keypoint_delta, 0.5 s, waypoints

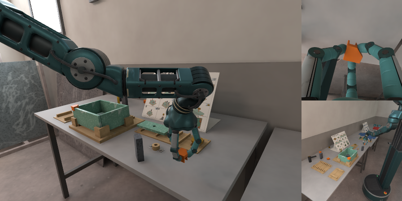R 75 312 492, 0 100 0, 50 0 -87, 25, tips 0 -19 151, 19 11 152, -18 11 151. Base. Camera 383, -2 26 96, 100 7 0

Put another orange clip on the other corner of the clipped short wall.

R500500500508500488494500512t500528483i464479471m534481474 B518500517
